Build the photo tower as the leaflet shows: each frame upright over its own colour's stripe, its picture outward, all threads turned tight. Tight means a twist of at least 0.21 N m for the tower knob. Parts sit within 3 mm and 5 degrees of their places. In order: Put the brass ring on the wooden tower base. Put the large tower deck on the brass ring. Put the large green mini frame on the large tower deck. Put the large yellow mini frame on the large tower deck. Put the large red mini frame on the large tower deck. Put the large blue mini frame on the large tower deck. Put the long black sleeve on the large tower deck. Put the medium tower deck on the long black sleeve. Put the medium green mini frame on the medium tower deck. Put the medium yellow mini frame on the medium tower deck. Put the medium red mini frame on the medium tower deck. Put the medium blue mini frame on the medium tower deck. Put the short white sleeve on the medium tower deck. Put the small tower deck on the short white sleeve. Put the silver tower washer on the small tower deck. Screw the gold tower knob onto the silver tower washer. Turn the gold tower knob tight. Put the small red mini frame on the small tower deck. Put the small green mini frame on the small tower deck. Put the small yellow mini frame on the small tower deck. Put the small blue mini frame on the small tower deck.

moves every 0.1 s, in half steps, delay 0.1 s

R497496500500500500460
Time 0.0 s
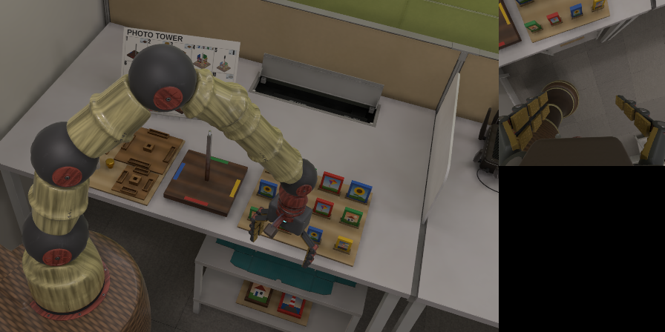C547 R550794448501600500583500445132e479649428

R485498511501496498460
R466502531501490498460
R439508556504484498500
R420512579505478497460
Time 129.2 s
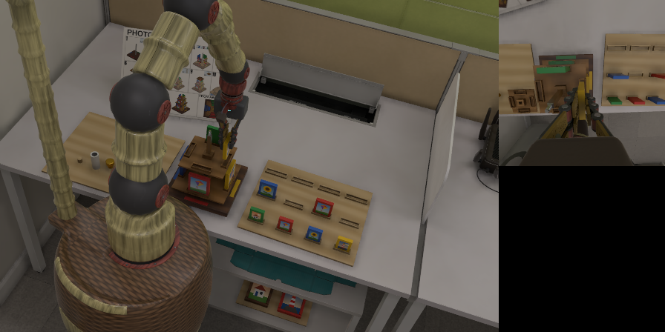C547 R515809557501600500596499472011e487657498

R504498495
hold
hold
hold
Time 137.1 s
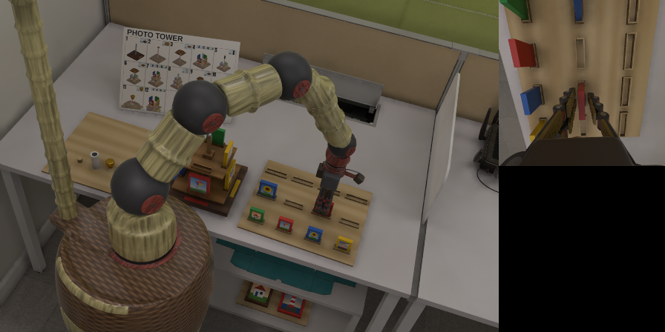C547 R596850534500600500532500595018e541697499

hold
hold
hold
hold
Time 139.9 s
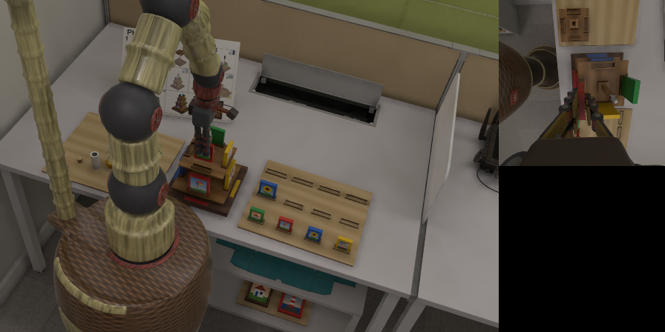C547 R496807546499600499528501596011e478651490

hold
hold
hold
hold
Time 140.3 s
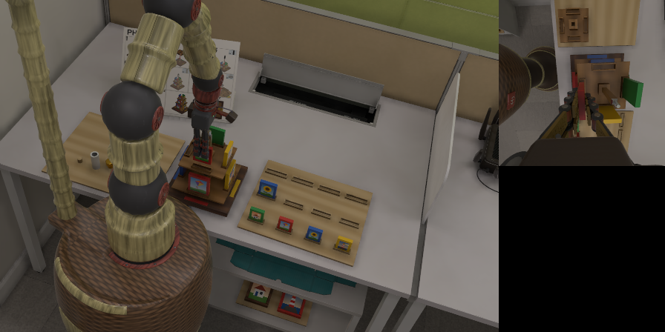C547 R496808546499600500528501596011e478652491

hold
R504498498
hold
hold
hold
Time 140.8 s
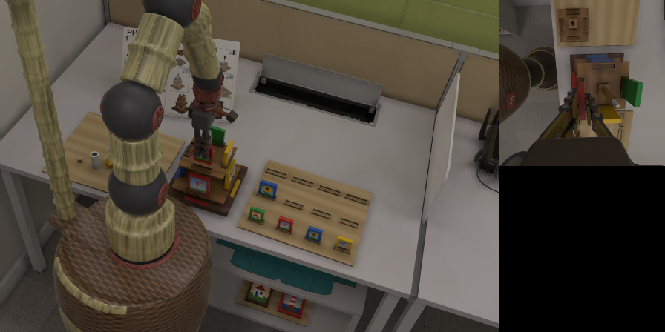C547 R497808546499600500528501596011e478652491

hold
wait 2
R503510497497500503500
R503522497498500506500
R500526497
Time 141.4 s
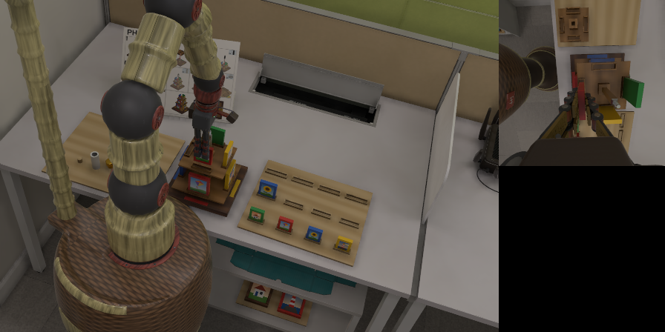C547 R497811546497600498528503596011e479654493

R501518498500500503500
R500512497
R500512497
R498512496
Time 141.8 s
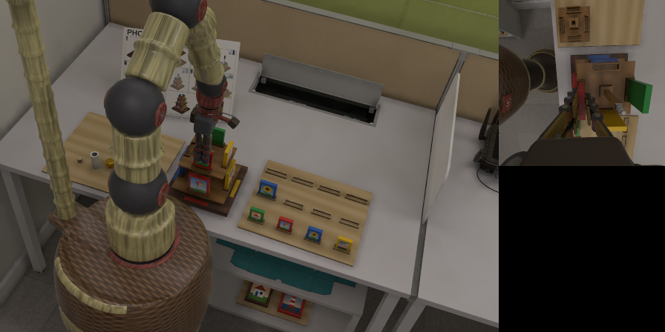C547 R497815546495600498528503596011e481656496

R498512496
hold
hold
hold
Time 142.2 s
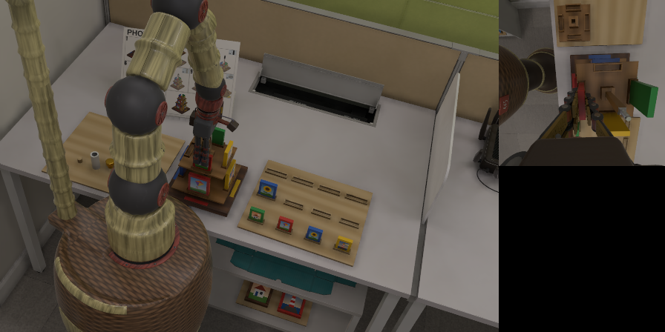C547 R496817546496600498528503596011e481657497

hold
hold
R501498498500500500511
hold
hold
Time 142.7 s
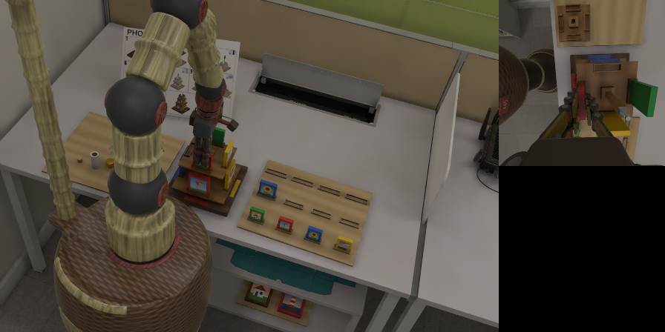C547 R496817546496600498528503596011e481657497

hold
hold
hold
hold
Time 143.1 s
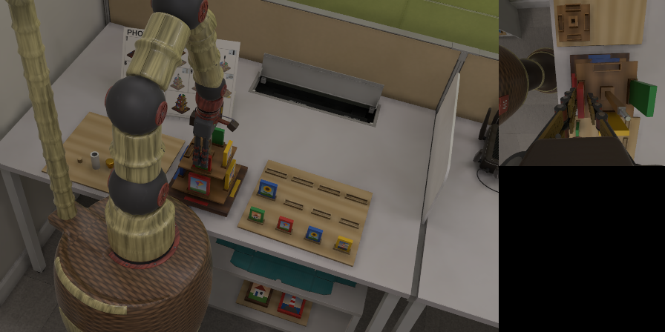C547 R497817546496600498528503596022e481657497

hold
R501476496
R501450496500500500508
R504418498
R513404498
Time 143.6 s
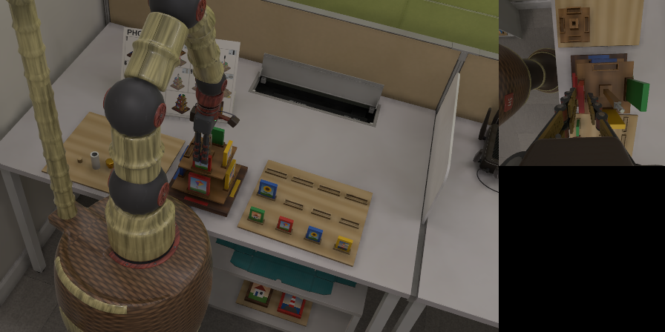C547 R497808546496600498528503596022e479652491

R548416502500502500500
R586444504500502497500
R617486507500504497500
R627518508
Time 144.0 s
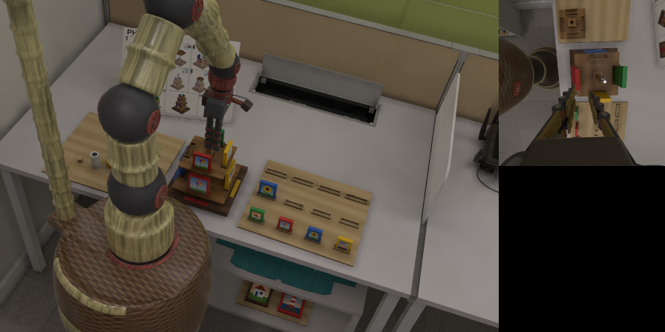C547 R511796547497600499529502596030e482649486

R620552504500502497500
R608570502501502496500
R597586500
R591590501501504496500
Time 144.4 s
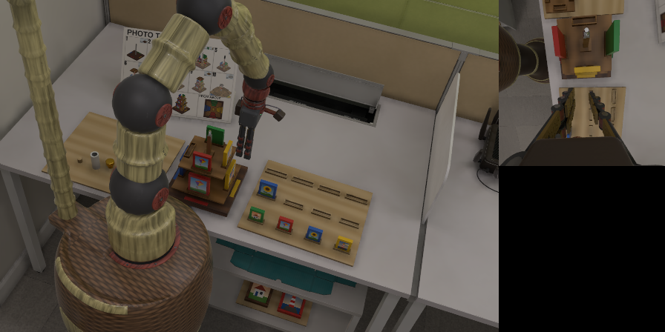C547 R534810548497600499531502595030e497658495

R584588503
R574582502502502494500
R555574500
R535566498
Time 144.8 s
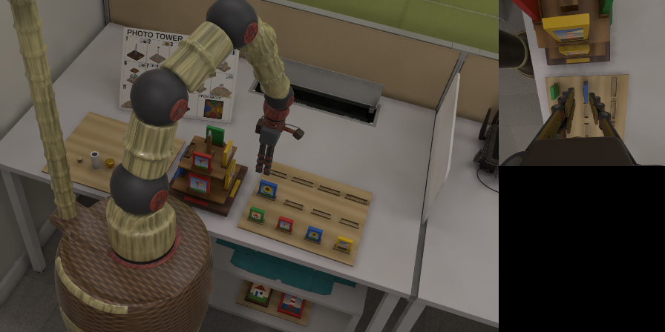C547 R549827549499600499532501595030e510671503

R517552499
R507538498
R503520497
hold
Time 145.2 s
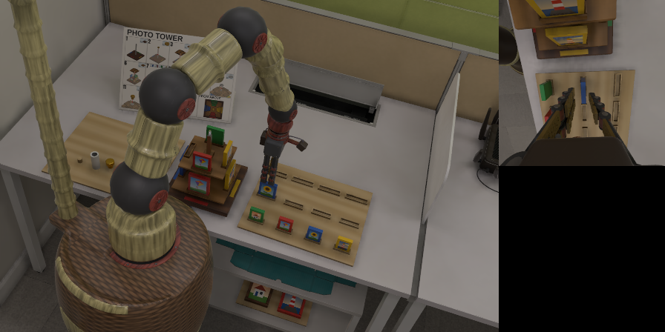C547 R551835549500600499532501595030e514677507

hold
hold
hold
hold
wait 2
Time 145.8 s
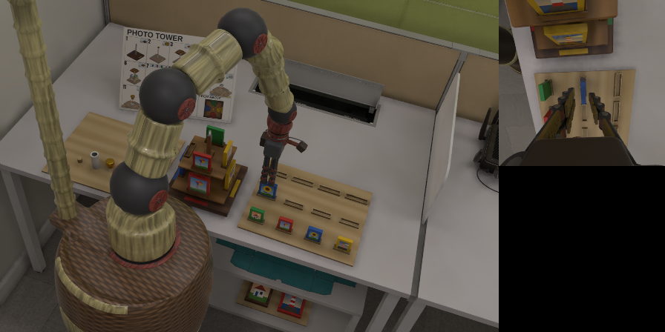C547 R551835549500600500532500595030e514677507

R502520501
R502544504500502500500
R500560503
R502554501
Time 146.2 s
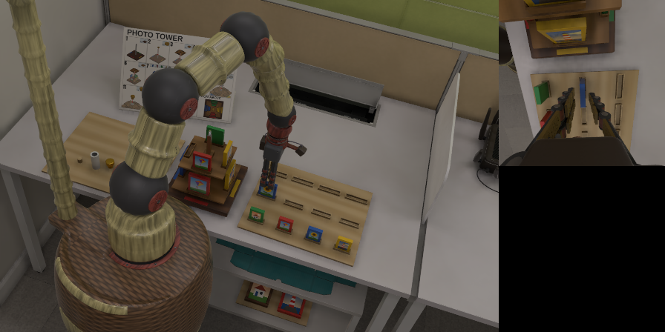C547 R552843550500600499533501594030e516683510

R500542497503500500500
R500526497
R500510497
hold
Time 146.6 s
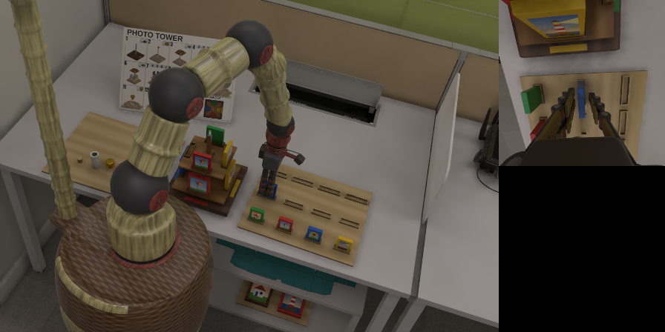C547 R552850550500600500533500594030e518688512

hold
R498498499500500500470
hold
hold
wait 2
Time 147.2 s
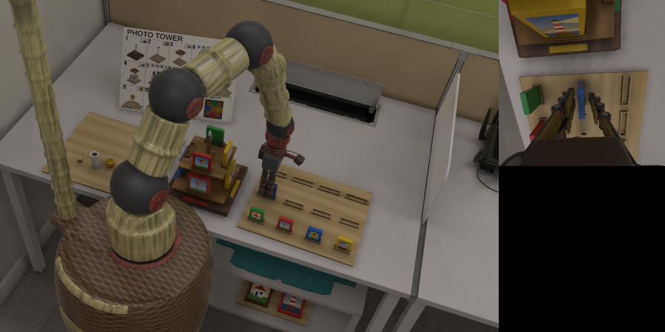C547 R552850550500600500533500594027e518688512

hold
hold
hold
hold
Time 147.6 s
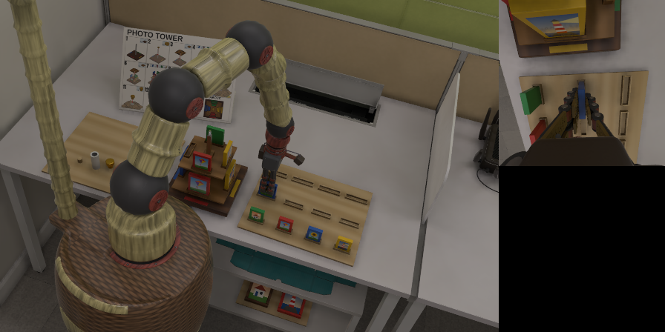C547 R552850550500600500533500594011e518688512

hold
hold
hold
R501474498
R498448499
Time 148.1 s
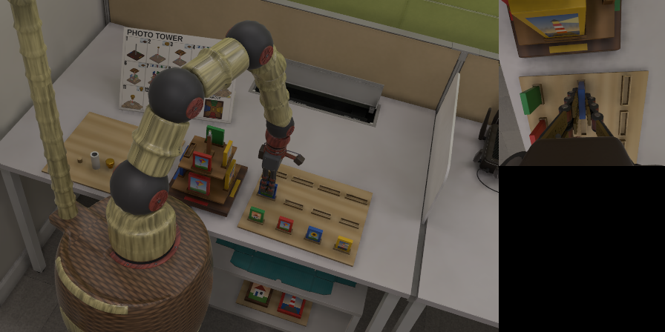C547 R551850550500600500533500594011e518687512

R492414501500506500500
R480396502500512500500
R465382507500524500500
R447378510499534502500
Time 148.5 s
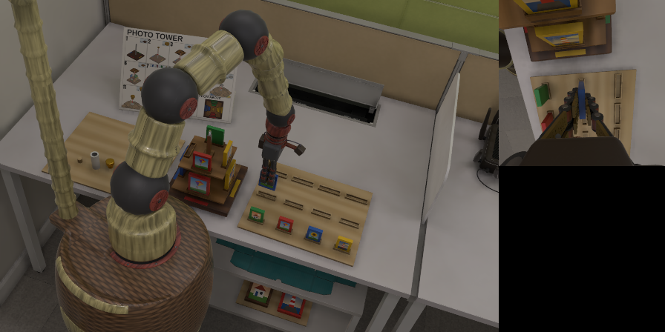C547 R549833550501600501538499592011e510673505

R437376512499540502500
R436376514499542502500
R436376514497542503500
R436378514497544503500
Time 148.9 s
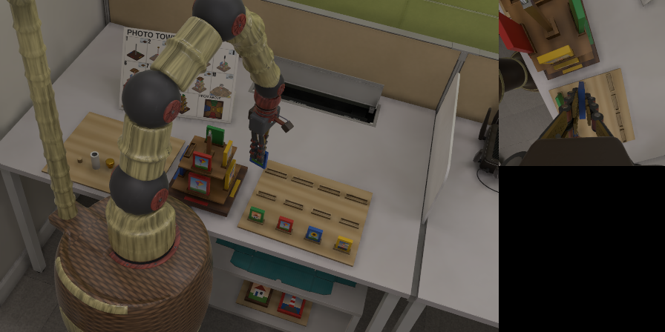C547 R537809553501600501562498578011e495657495

R427386515499550502500
R416396518499556502500
R404414521500562503500
R397432523500568503500
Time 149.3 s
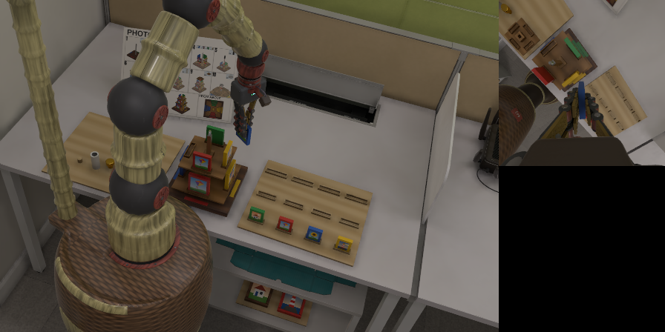C547 R522787557501600501585499552011e482647486

R395454522500572503500
R395472522500572503500
R402514520500566503500
R412554517500558503500
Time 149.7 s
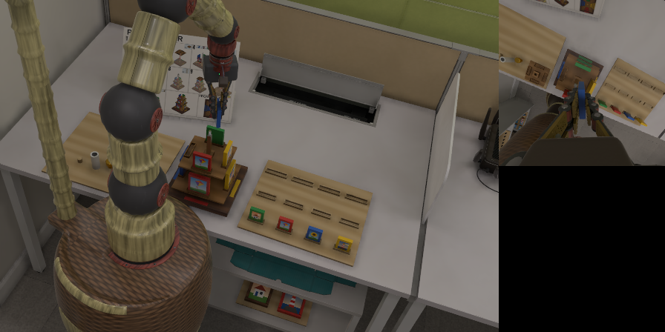C547 R500779562501600501600499506011e474644484

R432588513500546503500
R453598510502534501500
R471592504502522501500
R482576500503514503500
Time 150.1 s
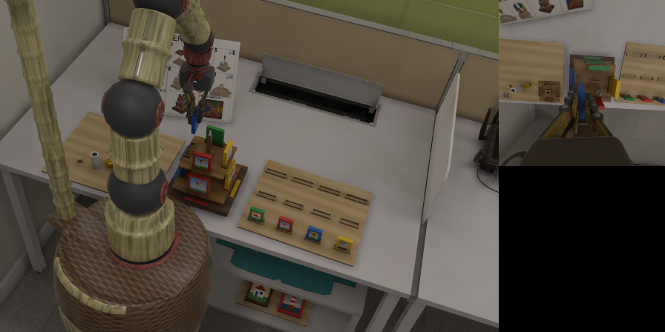C547 R488796565501600500597499476011e473652496

R488556498
R493540496503504500500
R497522497
hold
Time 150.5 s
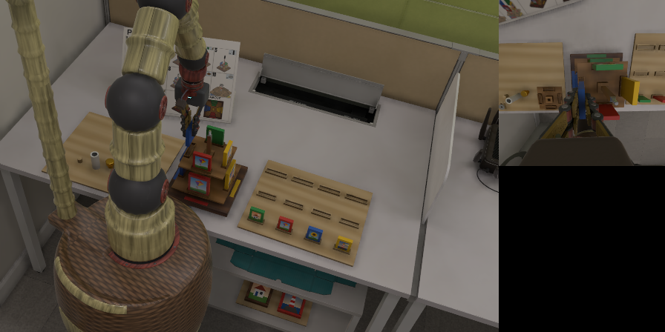C547 R486808565500600501596500472011e473656501

hold
hold
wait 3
R501512496499500502500
R502526494
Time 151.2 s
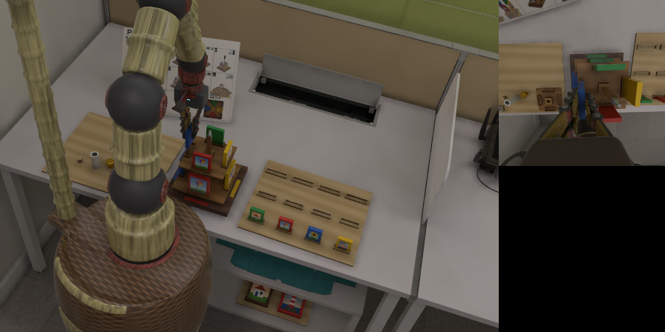C547 R486808566500600501596500472011e473656502

R502530494499498502500
R501520498500498500500
R500514497
R500514497
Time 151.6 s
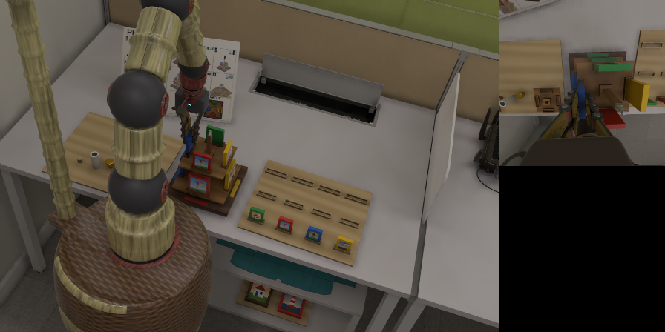C547 R486814565499600500596501472011e474660505

R500512497
R501510498
hold
R501500496
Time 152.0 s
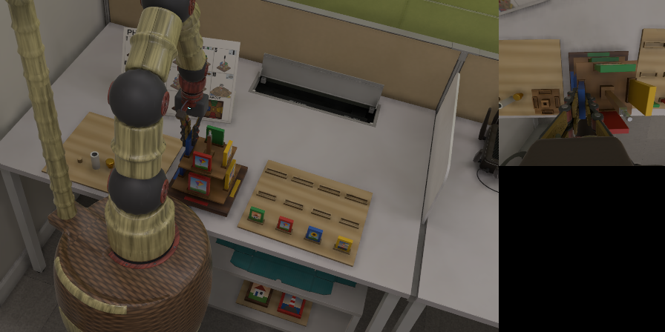C547 R486817565499600500596500472011e475661507

hold
hold
Re500512503
hold
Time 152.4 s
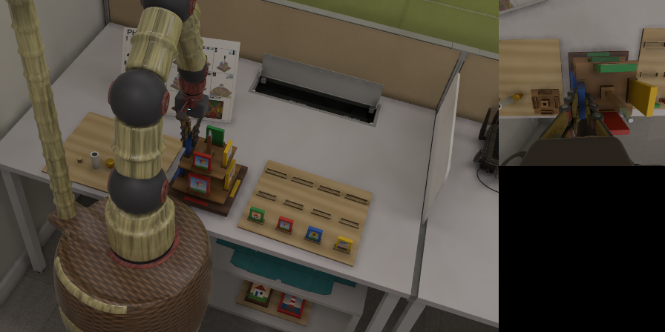C547 R486817565499600500596501472011e475661507

hold
hold
R501496498500500500511
hold
hold
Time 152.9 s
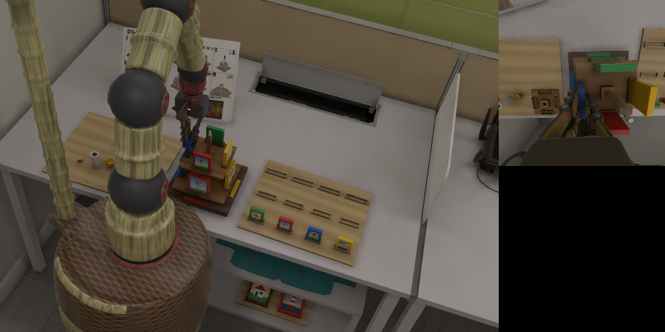C547 R486817565499600500596500472011e475661507

R500498497
hold
hold
hold
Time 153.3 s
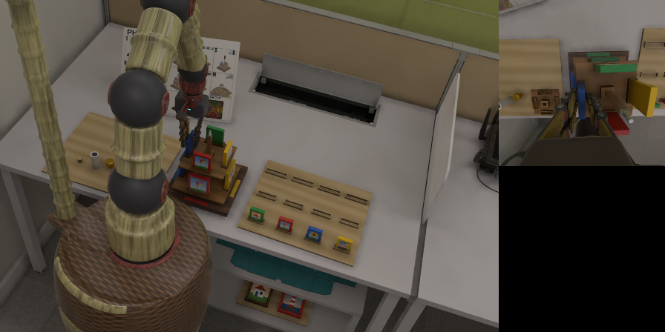C547 R486818565500600500596500472022e475662507

hold
R500472497
R500446497500500500522
R501412498
R491400495500502500500
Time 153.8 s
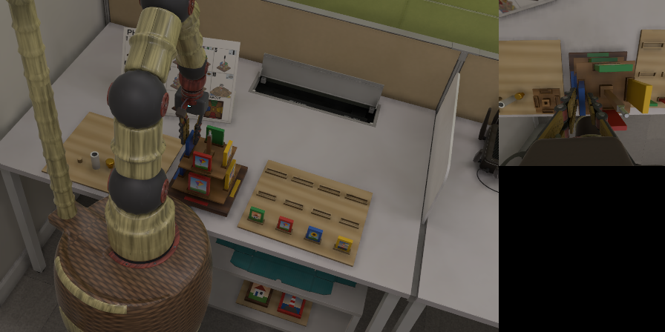C547 R486811565500600500596500472022e473656501

R455418501500510500500
R411460503499518502500
R381510507497524500500
R373538511498526499500
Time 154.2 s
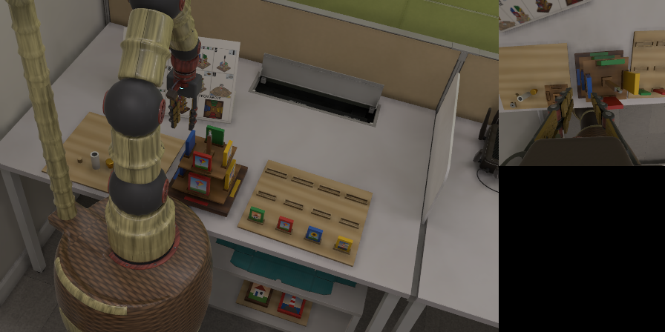C547 R474798566499600500593501464044e466652496

R373556508500526500500
R376558505502526501500
R377558503502524504500
R374558504500524503500
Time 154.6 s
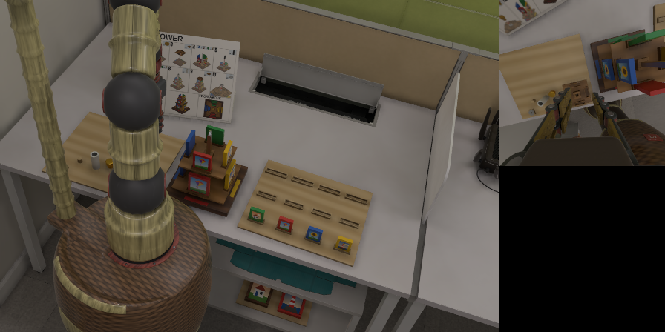C547 R449809569501600500585499448044e455658505

R374560506502526501500
R376560508502526501500
R383556506503524503500
R394552505502522504500
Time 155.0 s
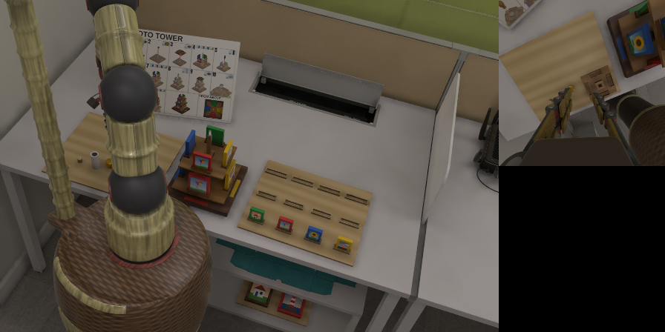C547 R424822571501600499575499434044e440668513

R418554501502516504500
R443554502500512503500
R469550500
R487538500
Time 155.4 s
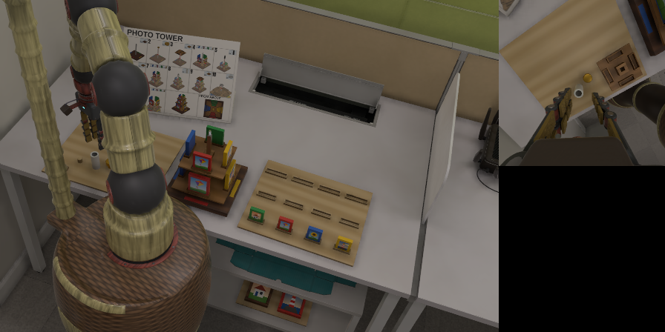C547 R408833572501600499568499426044e431677518

R497522497
hold
hold
hold
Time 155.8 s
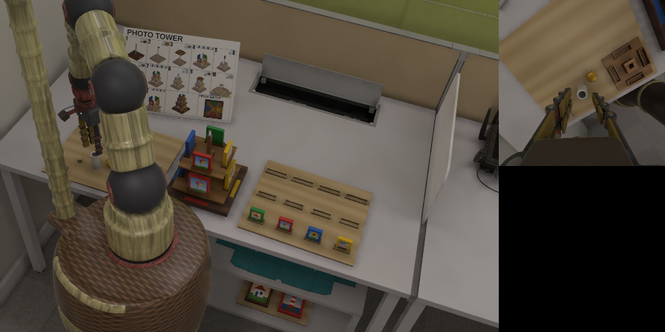C547 R407837572500600499568500426044e431679519

hold
hold
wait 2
R500518494
R498540493503500500500
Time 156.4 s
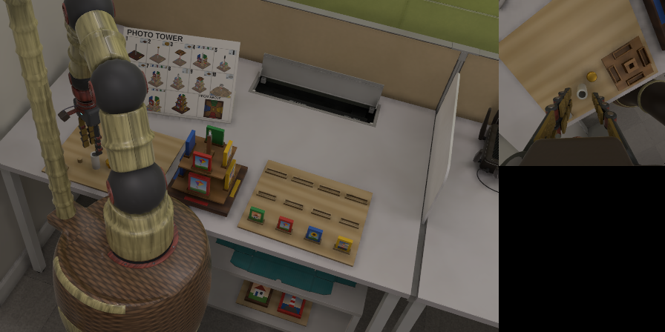C547 R407838572500600500568500426044e430680520

R498552493
R497546497
R498536499
R501524498
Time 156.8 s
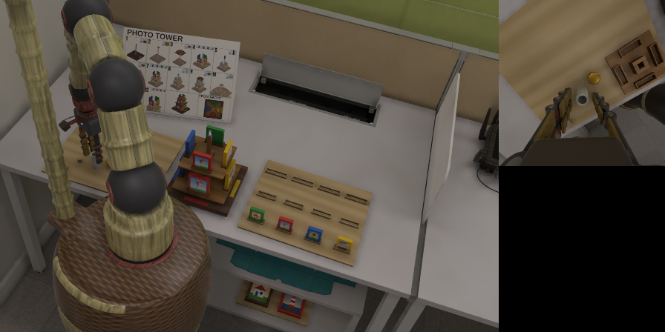C547 R407849571500600500568500426044e428687524

R501510498
hold
hold
R500496497500500500470
hold
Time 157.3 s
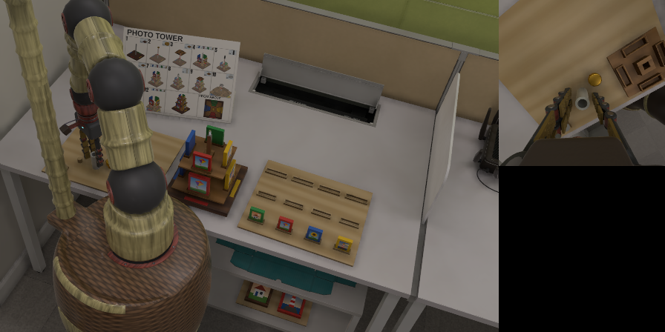C547 R407850571500600500568500426044e428689524

hold
hold
hold
hold
hold
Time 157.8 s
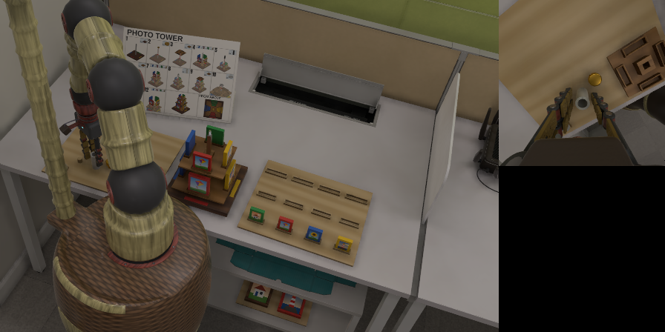C547 R407850571500600500568500426033e428689524

hold
hold
hold
hold
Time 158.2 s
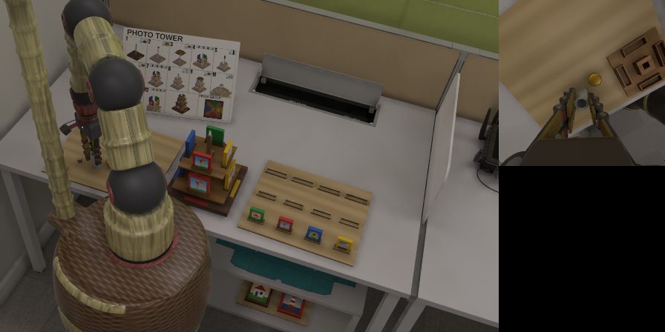C547 R407850571500600500568500426025e428689524

hold
R500474497
R503450497
R507418498
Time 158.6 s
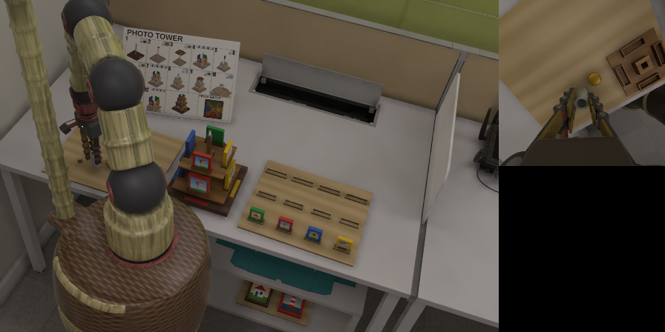C547 R407846572500600501568500426025e428686523

R519402496
R552398497
R587410493
R610422493
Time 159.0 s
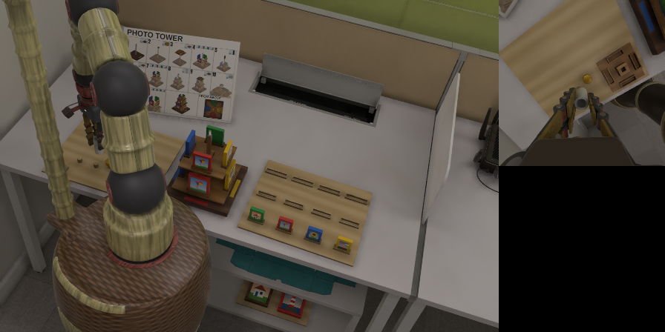C547 R416828571499600501568501426025e438671515

R616428493
R616430490
R616430490
R614428492
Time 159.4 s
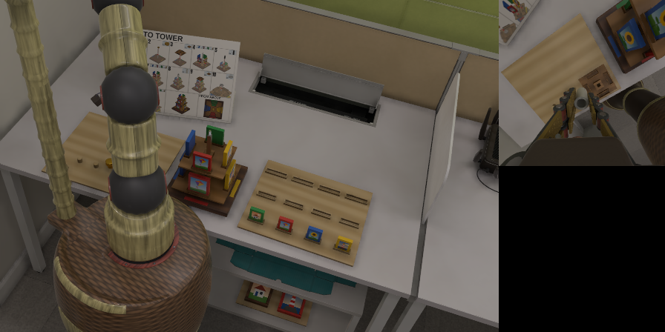C547 R439814570499600501568501426025e452660507

R616428493
R617428492
R618430490
R619432493
